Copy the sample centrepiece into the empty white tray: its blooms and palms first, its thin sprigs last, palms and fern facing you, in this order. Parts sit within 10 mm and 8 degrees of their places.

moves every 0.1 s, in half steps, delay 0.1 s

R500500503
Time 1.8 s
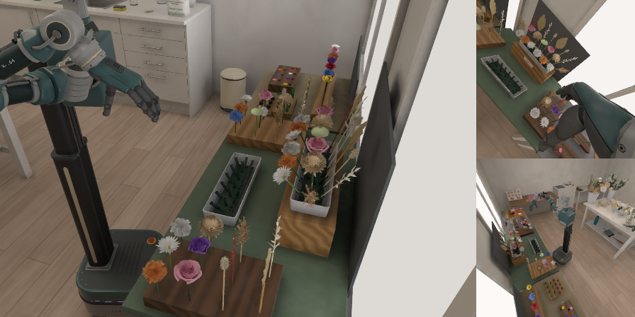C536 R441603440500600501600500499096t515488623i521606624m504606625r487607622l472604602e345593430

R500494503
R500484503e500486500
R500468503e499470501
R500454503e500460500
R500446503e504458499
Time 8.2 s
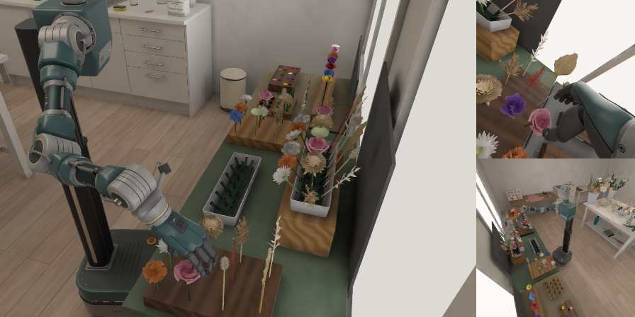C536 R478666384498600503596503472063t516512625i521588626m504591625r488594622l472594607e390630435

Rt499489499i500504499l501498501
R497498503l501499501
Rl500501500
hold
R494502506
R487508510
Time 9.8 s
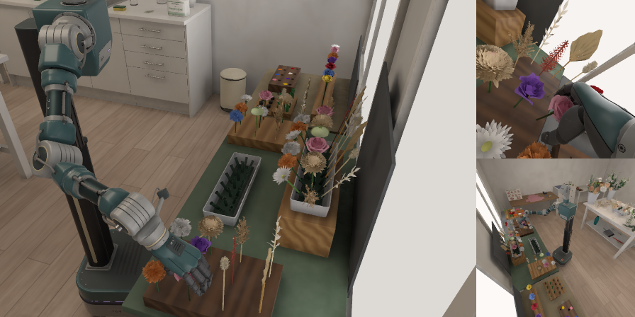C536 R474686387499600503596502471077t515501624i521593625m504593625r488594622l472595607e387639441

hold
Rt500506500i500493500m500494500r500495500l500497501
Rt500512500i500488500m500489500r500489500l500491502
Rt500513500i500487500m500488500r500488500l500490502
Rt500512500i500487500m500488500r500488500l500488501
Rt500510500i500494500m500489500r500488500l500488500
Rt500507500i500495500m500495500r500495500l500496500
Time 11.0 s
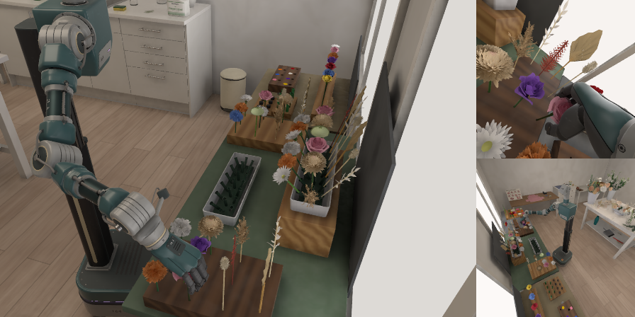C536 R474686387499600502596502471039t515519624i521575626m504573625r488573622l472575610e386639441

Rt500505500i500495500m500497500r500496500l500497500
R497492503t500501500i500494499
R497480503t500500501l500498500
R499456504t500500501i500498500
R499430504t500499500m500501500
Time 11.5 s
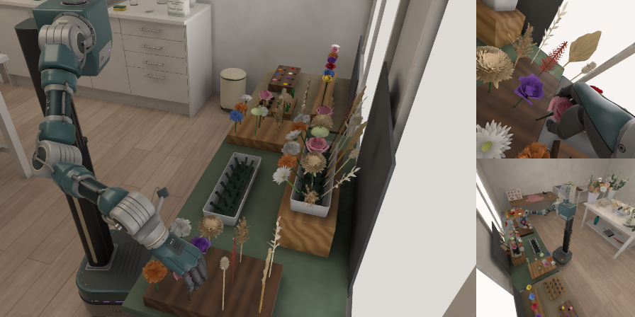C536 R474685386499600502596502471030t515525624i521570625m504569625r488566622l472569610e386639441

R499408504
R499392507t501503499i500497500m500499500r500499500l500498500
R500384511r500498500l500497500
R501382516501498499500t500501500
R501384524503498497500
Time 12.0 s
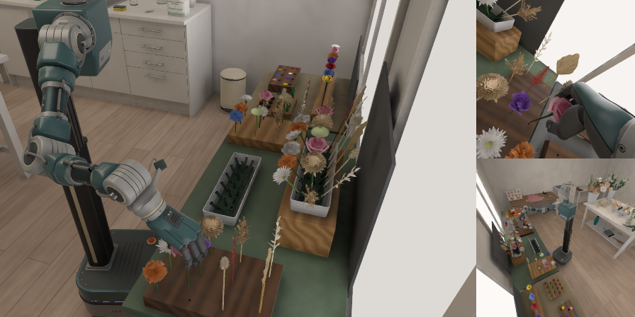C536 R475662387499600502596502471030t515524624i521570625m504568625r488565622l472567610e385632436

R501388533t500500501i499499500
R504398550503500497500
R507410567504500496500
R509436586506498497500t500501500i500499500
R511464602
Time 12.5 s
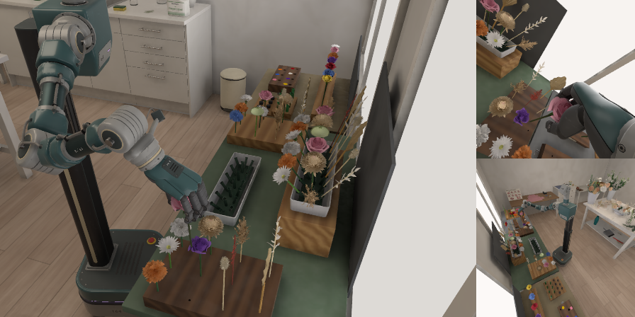C536 R477636396502600504596500471032t515522625i521571625m504568625r488564622l472566610e387625431

R512496612503500497500
R514518613504500496500
R512534612
R512542609504498496500
R512546606504500496500
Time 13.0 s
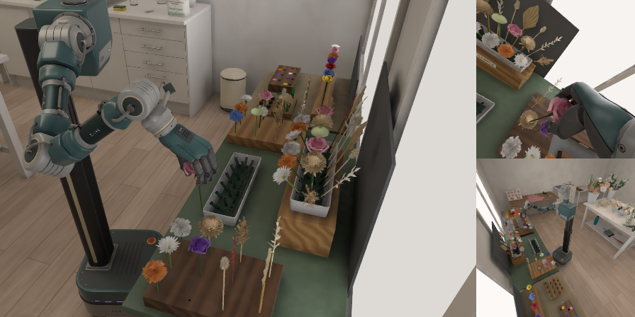C536 R481634423504600507596498471032t515522625i521571625m504568625r488564622l472566610e387631435

R512548603504500496500
R512548603504500496500
R512546606504498496500
R512542609506498497500
R514536610504500496500
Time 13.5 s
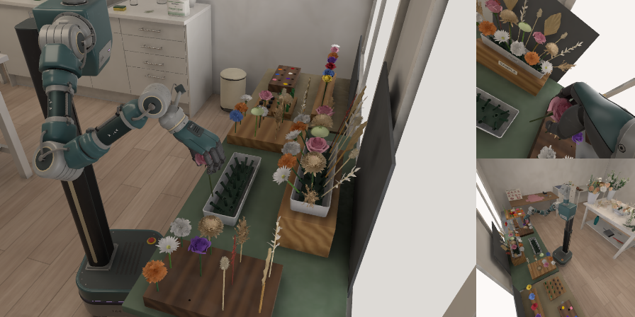C536 R485646449508599510596495472032t515522625i521571625m504568625r488564622l472566610e387642444

R514532610504500496500
R514532610504500496500
R514536605
R515546600503500497500
R514554582
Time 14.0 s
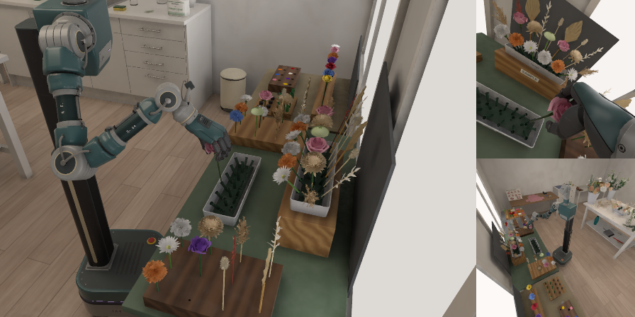C536 R489655477511599513596493472032t515522625i521571625m504568625r488564622l472566610e392651454

R512560558
R507552533
R503538517
R500520506501500499500
hold
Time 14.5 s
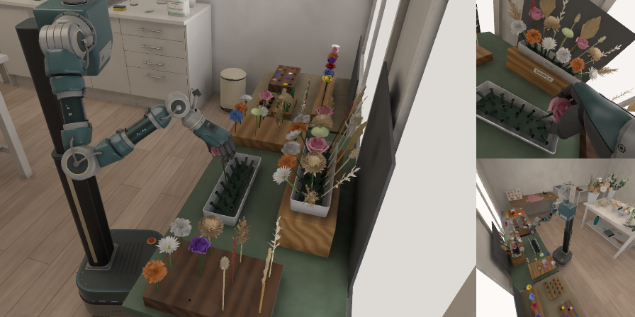C536 R492668490511598514596493472032t515522625i521571625m504568625r488564622l472566610e392656463

R499502501
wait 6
R499498501
hold
hold
R500498503494500500500
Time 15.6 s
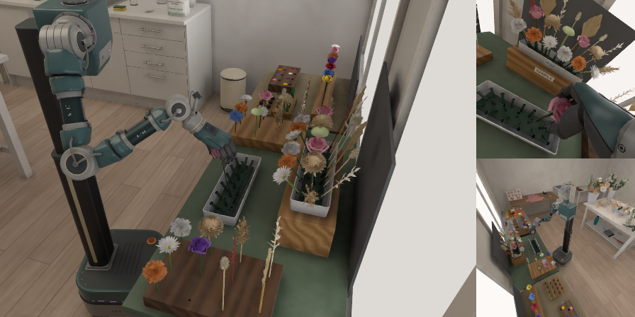C536 R492670490512598514596493472032t515522625i521571625m504568625r488564622l472566610e391657463

R503498503492502500500
R506498503492502500500
R506498503493502499500
R503500503494500500500
R499504501
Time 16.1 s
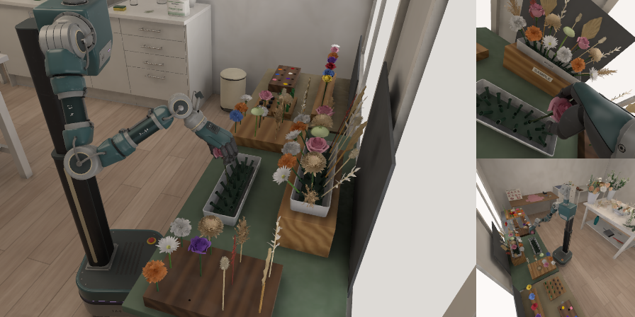C536 R494669490512599508595491471032t515522625i521571625m504568625r488564622l472566610e393657464

R499508501
R500512500
R503514500
R504518499
R503526500
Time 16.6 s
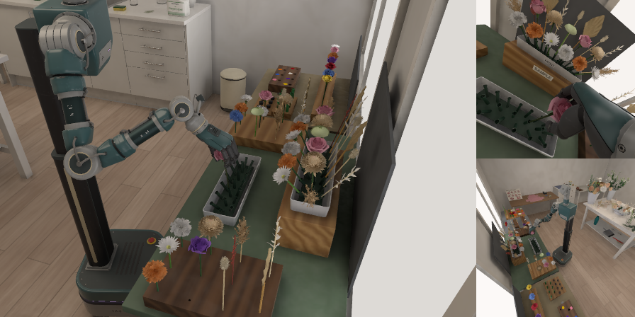C536 R495672489512599508595491472032t515522625i521571625m504568625r488564622l472566610e393657464

R503532503
R501534507
R500530511
R499522510
R499512507
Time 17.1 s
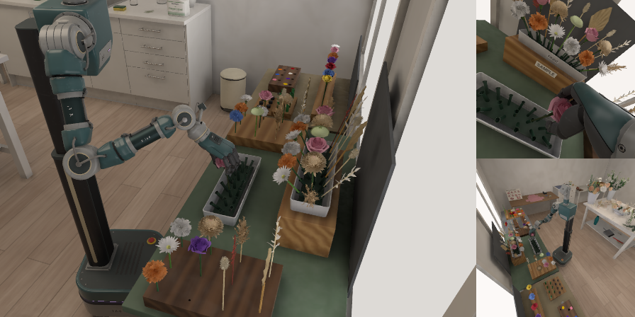C536 R495680491511599508596491472032t515523625i521571625m504568625r488564622l472566610e391658466

hold
R499500501
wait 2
R497498503
Rt500500499i500499500
Rt499500500i500499500
Rt500499500i500501500m500501500r500501500l500501500
Rt500498500i500502500m500502500r500502500l500502500
Rt500497500i500503500m500503500r500503500l500503500
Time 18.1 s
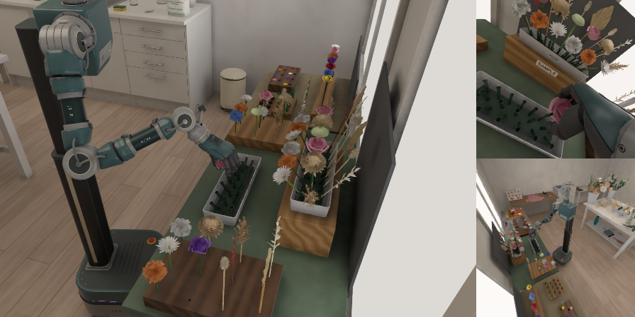C536 R495682491512599507595491472033t515522624i521572626m504568625r488565622l472566610e390659467

Rt500497500i500503500m500504500r500504500l500504500
Rt500493500i500508500m500509500r500511500l500512500
Rt501488500i500512500m500514501r500518500l499519500
Rt501485500i500515500m500516501r500516501l500517499
Ri500510500r500514500l502510499
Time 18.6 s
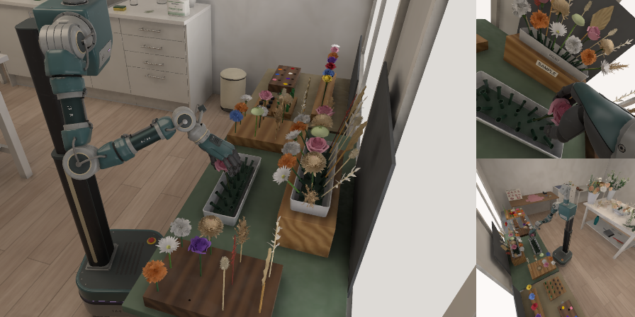C536 R495682491511599507595491472056t515511624i521583626m504582625r488581622l471584610e390659467

Rm500506500
Rr500504499l501502499
R499492501l500502499
R496482501
R493462499t500501500
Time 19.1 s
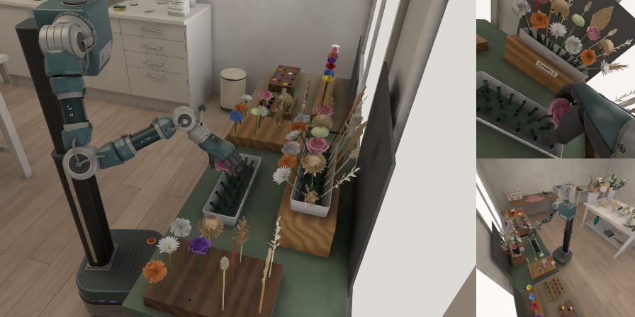C536 R495681491511599508595491472072t515503624i521590626m504590626r488591622l473591608e391659467

R489440497
R487426493
R483426486
R478440466
R466458440499502501500
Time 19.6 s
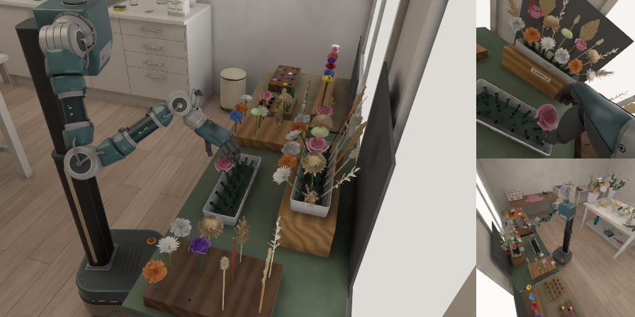C536 R493665488512599508595491472072t515503624i521590626m504590626r488591622l473592608e394656463

R458478418499506504500
R457492405499508504500
R458504404499508504500
R460510402499508504500
R460514402499508504500
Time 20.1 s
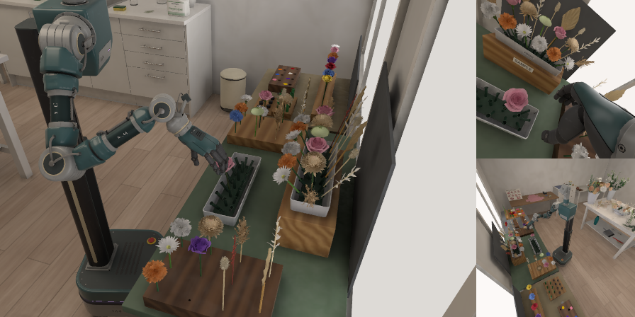C536 R483662465509599506594493466072t515503624i521590626m504590626r488591622l473592608e383651453

R460514402497508506500
R460514402497508506500
R460512399497510506500
R460510399499510504500
R458508401497510503500
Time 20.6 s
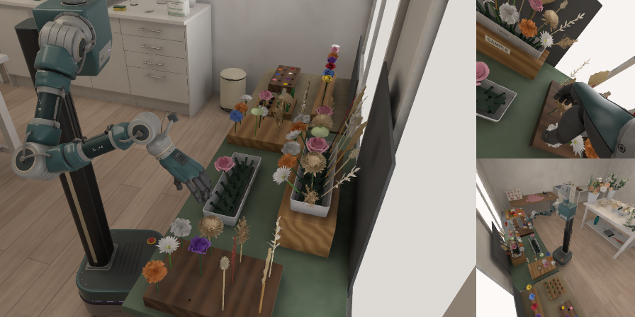C536 R472666439505600505591498459072t515503624i521590626m504590626r488591622l473592608e370645448

R458504401496508504500
R460502399497508506500
R460500399497508506500
R460502399499510504500
R460508402499510504500
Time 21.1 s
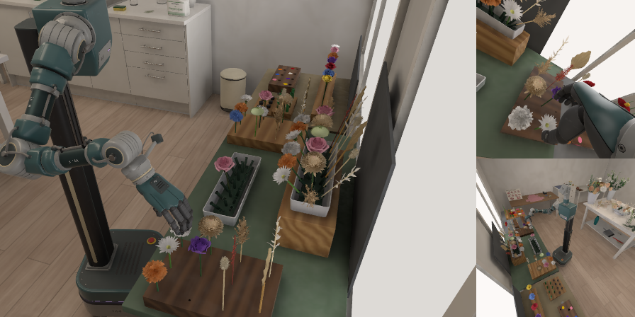C536 R462668413501600503588501453072t515503624i521590626m504590626r488591622l473592608e363641444

R461520406499508504500
R468534422497506503500
R476544445
R486542472
R493532490
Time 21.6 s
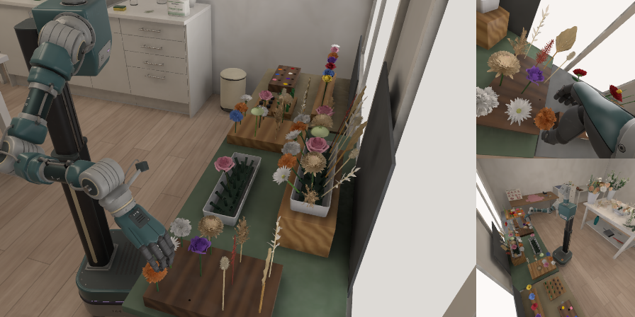C536 R454674394499600503585502448072t515503624i521590626m504590626r488591622l473592608e361638443

R497518500
R500508503
hold
hold
hold
R499506501
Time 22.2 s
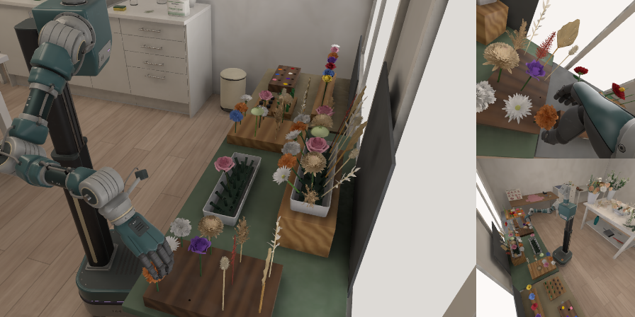C536 R453679393499600502585502448072t515503624i521590626m504590626r488591622l473592608e361639444

R497516500
R497534500500502500500
R497548500
R497552500
R499548501
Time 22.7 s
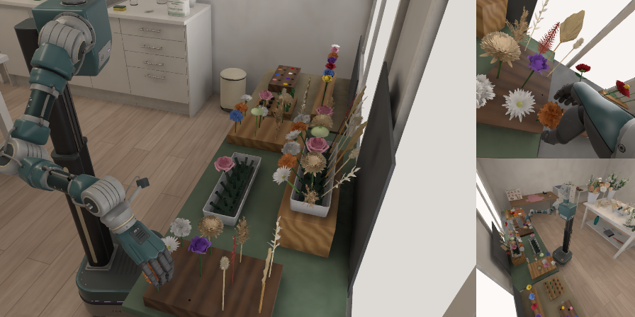C536 R453686392499600503585502447072t515503624i521590626m504590626r488591622l473592608e362641445

R499532501
R499522504
hold
hold
R499498501
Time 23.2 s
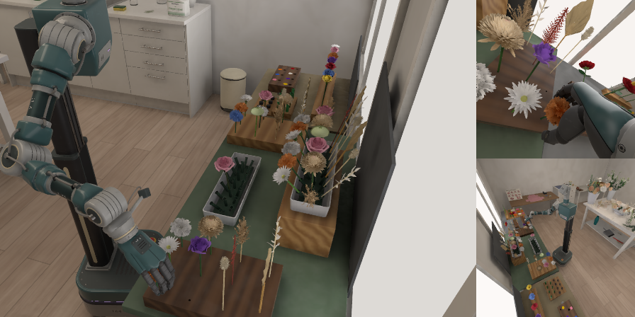C536 R452694392499600502585502448072t515503624i521590626m504590626r488591622l473592608e363643447

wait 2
Rt500506500i500496500m500494500r500494500l500490501
Rt500511500i500490500m500489500r500489500l500485501
Rt500512500i500490500m500488500r500488500
Rt500511500i500489500m500489500r500489500
Rt500503500i500495500m500494500r500495500l500498500
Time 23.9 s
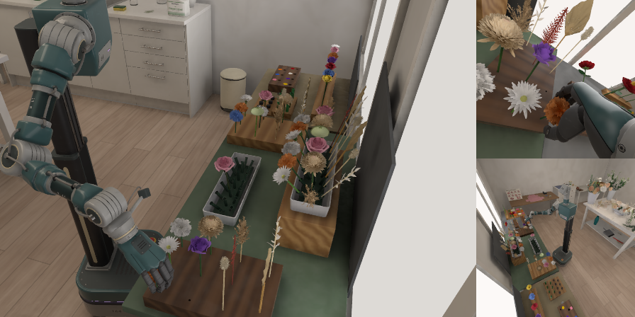C536 R452694392499600502585502448050t515514624i521581626m504579626r488579622l473578609e363643447

Rt499502500i500495500r500497500
Rt500499500i500498500m500499500
Rt500506499i500495499m500498499
Rt500502500i500499500m500500499
Rt500504500i500497500m500498500r500496500l500496500
Rt500507499i500495499m500497500r500493500l500493500
Rt501511498i500493498
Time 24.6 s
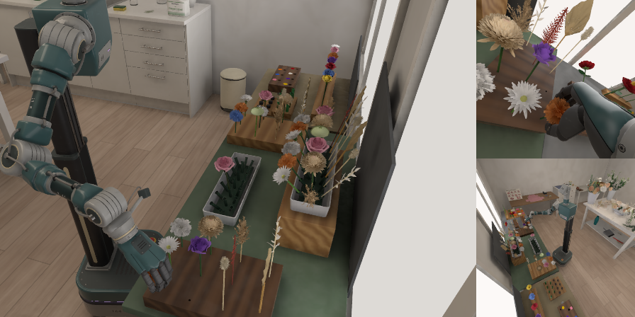C536 R452694392499600502585502448040t515519624i521574626m504573625r488574622l473575609e363643447

R499492501t501507499i500496499l500497500
R499482501t500504500i500497500m500499500r500497500l500498500
R500458503t500501500i500498500
R500434503t500499500i500498500
R501410504i500499500m500501500
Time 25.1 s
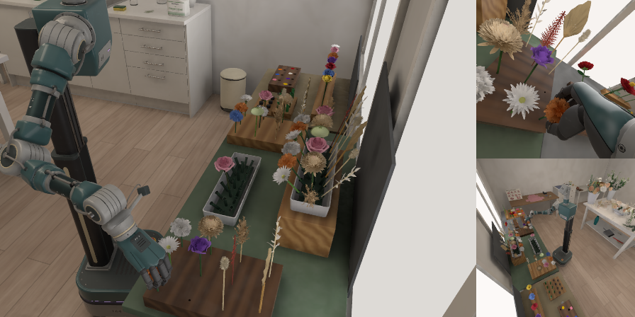C536 R452690392499600502585502447034t515522624i521571625m504570625r488566622l473569609e362642446

R503396506
R508390511
R515388518t501500500e513460465
R522392528
R532398538i500500501
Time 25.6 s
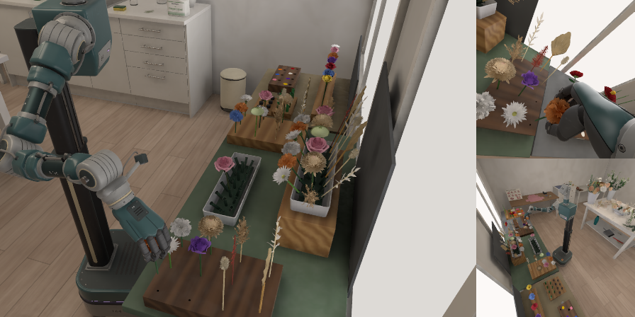C536 R454665393499600502585502447035t515520624i521571625m504571625r488566622l473569609e362635440

R542410551
R552424564t499500500
R558442575501500501500
R560458584i500499499
R559478591
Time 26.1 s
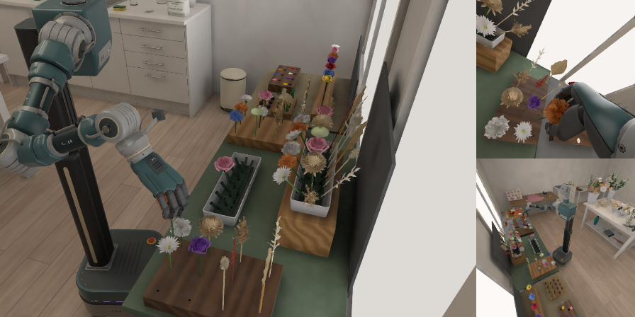C536 R466644406499600502585502447037t515520624i521572626m504571625r488566622l473569609e371626432

R555496598t501500500
R545514599
R535530601
R521544601501500496500
R507552600503502489500t499501500
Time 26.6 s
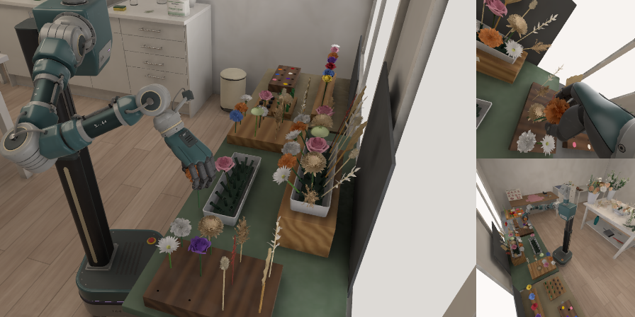C536 R480644429499600502585502447037t516519624i521571625m504571625r488566622l473569609e382621429

R494558599504506479500
R482560596507508470500e452576548
R474562596507510465500e435580559
R468560593507512462500
R464560592507512462500t501500500
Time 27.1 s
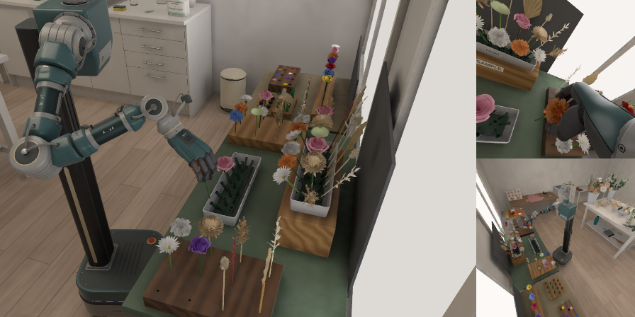C536 R480658454518598505581488442037t515520624i521571625m504571625r488566622l473569609e375637439

R463560590506512463500
R461558589506512463500
R461556586507512465500e403548627
R464552578504508470500e414530618
R471548565503506480500e437516599
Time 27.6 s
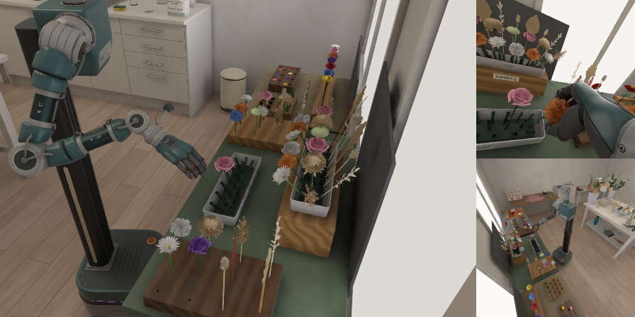C536 R472673477549587506567467433037t516519624i521571625m504571625r488566622l473569609e353655467

R481538547500504489500e461510572
R491526528500502494500t500501500
R497516514
hold
hold
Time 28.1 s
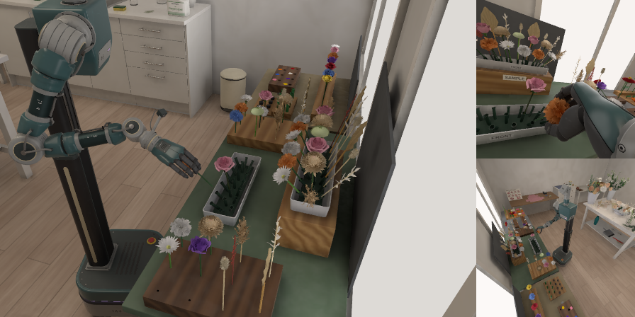C536 R468681488558581506561461431037t516519624i521571625m504571625r488566622l473568609e343658484

R501500501
hold
R501502504
R503512506497502500500
R507522510494504497500
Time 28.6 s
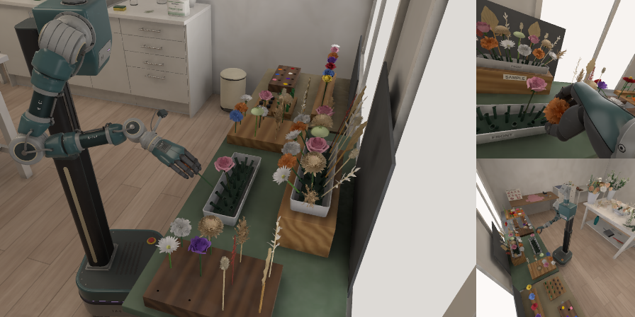C536 R468682488558582506561461431037t516519624i521571625m504571625r488566622l473568609e344658484

R510524507
R510520501497502500500
R513518493
R514518492t499500500e514506492
R517524497e518504485
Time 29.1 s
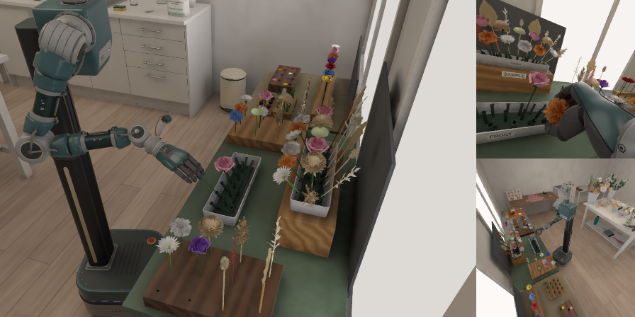C536 R471687488558581502560459431037t516519624i521571625m504571625r488566622l473568609e345660489

R517526503e521506487
R520528506t500501500e523506486
R518526507e521506493
R513518507e516504499
R507510504e508504503
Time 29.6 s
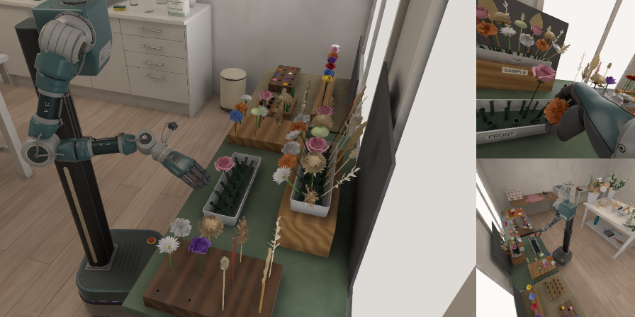C536 R475694489558581502560459431037t515519624i521571625m504571625r488566622l473568609e351661487

R501504504e504502501
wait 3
Rt500499500
Ri500501500m500501500r500501500l500501500
Rt500498500i500502500m500502500r500502500l500502500
Rt500497500i500503500m500503500r500503500l500503500
Rt500497500i500503500m500504500r500504500l500504500
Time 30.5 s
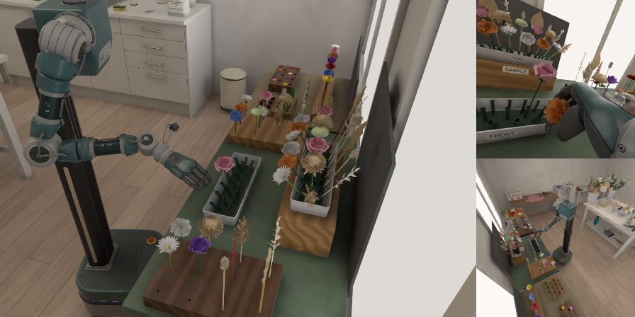C536 R476695489558581502560459431038t515519624i521572625m504571625r488566622l473569609e352662487

Rt500492500i500509500m500510500r500512500l500513500
Rt500490500i500512500m500513500r500515500l500517500
Rm500510500r500513500l501512500
Rr500509500
Rl500501500
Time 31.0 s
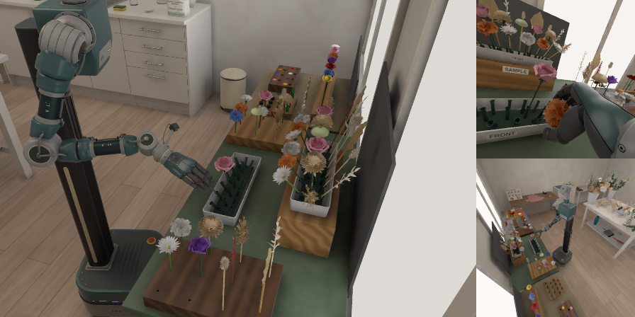C536 R476695489558581502560459431062t515508624i521585625m504585625r488583622l472587609e352662487

Rl500502500
hold
hold
R496494501
R489484503
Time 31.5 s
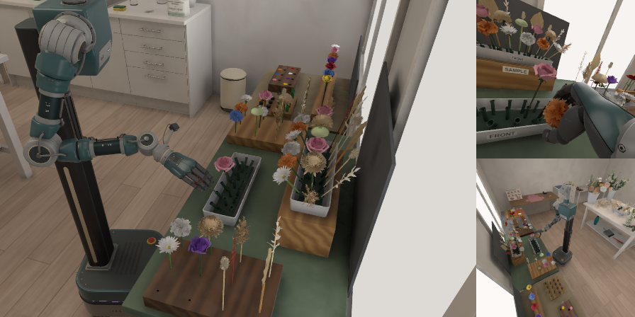C536 R476695489558581502560459431065t515506624i521586625m504587625r488587622l473590609e352662487

R476468501
R463452503
R463438497e469480472
R476434490499498501500
R502430473499494507500
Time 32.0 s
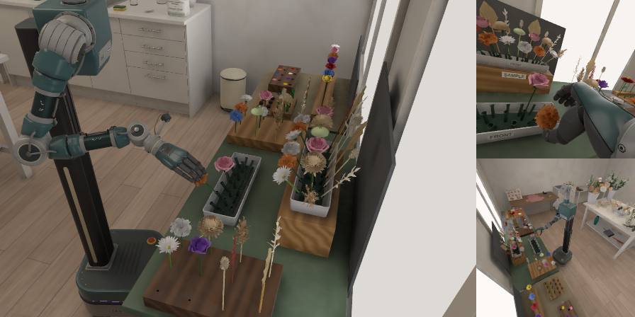C536 R469684488558581502560459431065t515506624i521586625m504587625r488587622l473589609e346659485

R533426456497488517500
R557424444493482524500
R567426437491478528500e618452358
R567430434491476531500
R567430431493476532500
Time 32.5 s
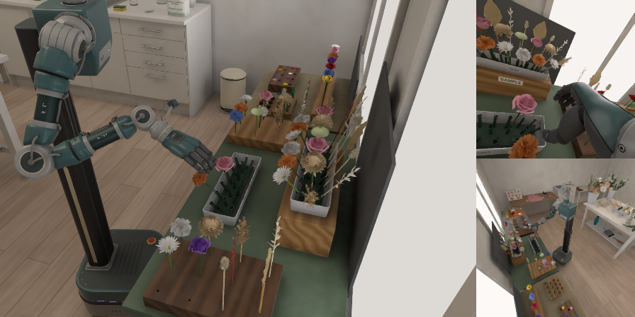C536 R479666475543590505574468441065t515506624i521586625m504587625r488587622l473589609e362653459

R560432427493476532500
R549432421491476531500
R526434415491478531500
R496438411491478531500
R467452412494478528500
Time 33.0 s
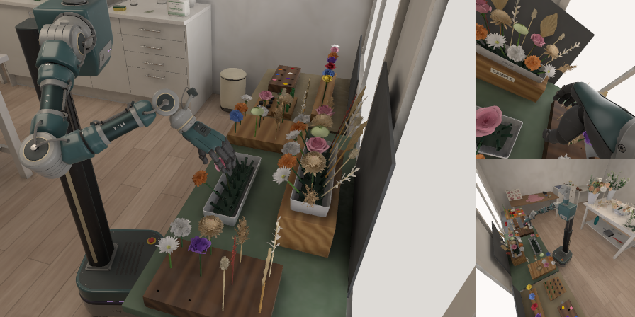C536 R491650453515599505591488460065t515506624i521586625m504587625r488587622l473589609e385630434

R441466418496482524500
R427484423497488517500
R420498425497492508500
R421516420
R427530418
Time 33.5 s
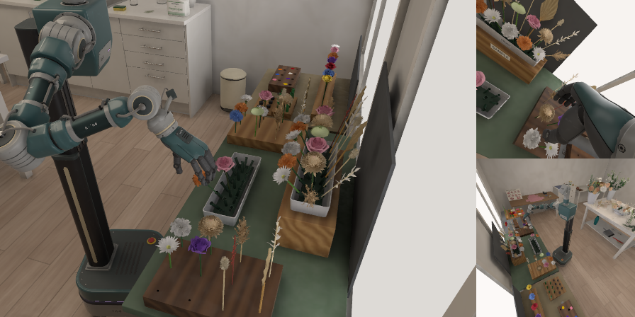C536 R476644434499600503596502471065t515506624i521586625m504587625r488587622l473589609e374619428

R435548420
R447568429
R459586445
R471598462
R482596476
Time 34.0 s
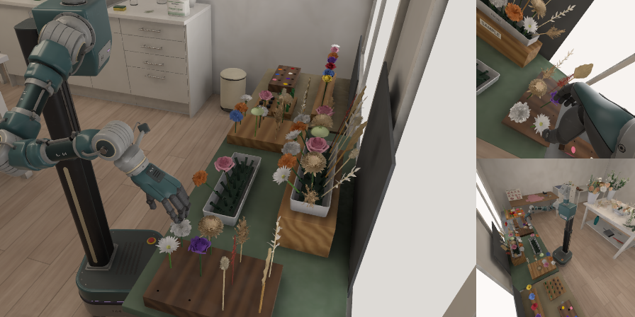C536 R459661414499600503596502472065t515506624i521586625m504587625r488587622l473589609e360631437

R490586490
R497564497499502499500
R499542501
R499524501
hold
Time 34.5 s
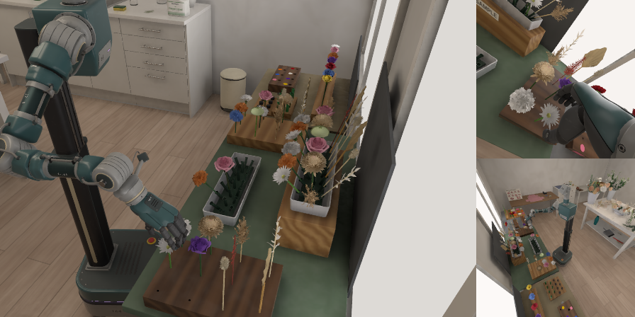C536 R457679412499600503596502471065t515506624i521586625m504587625r488587622l473589609e357637443

hold
hold
R499508501t500496500i500505500m500505500r500505500l499504499
R499522499
R499540499l500503499
R499548499m500501500
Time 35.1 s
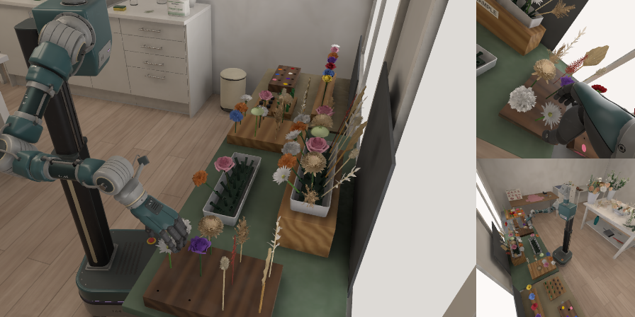C536 R457682411499600503596502471072t515504624i521590625m504590625r488591622l472591608e357638443

R499542501
R500526503
R500512503
hold
hold
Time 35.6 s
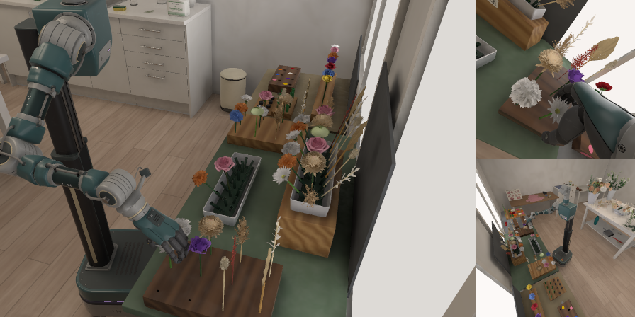C536 R457690411499600503596502471074t515502624i521591625m504591625r487592622l473593608e358640445

hold
Rt500507500i500493500m500494500r500495500l500495501
Rt500513500i500487500m500489500r500489500l500489501
Rt500513500i500487500m500488500r500488500l500489501
Rt500512500i500489500m500488500r500488500l500489500
Rt500503500i500495500m500495500r500495500l500495500
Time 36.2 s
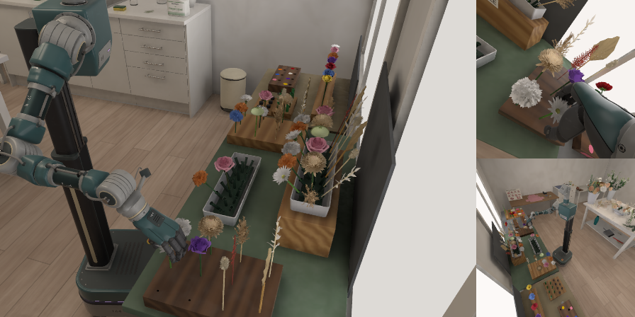C536 R457690411499600503596502471049t515515624i521578625m504580625r488581622l473581609e358640445

Rt500502500i500496500m500495500r500495500l500496500
Rt500502500r500497500
Rt500503500
Rt501506500i500497500r500494500l500495500
Rt501513498i499493499m500498499
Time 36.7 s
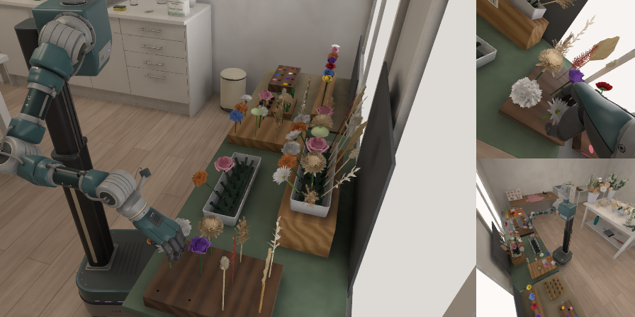C536 R457690411499600503596502471040t515519624i521574625m504573625r488574622l473576609e358640445

Rt502518496i499490498m500496499
Rt501513497m500497499
R499492501t501508499i500491499m500497500r500497500l500497500
R499480501t500503500i500494499m500499500
R497458503t500500501i500496500m500500501
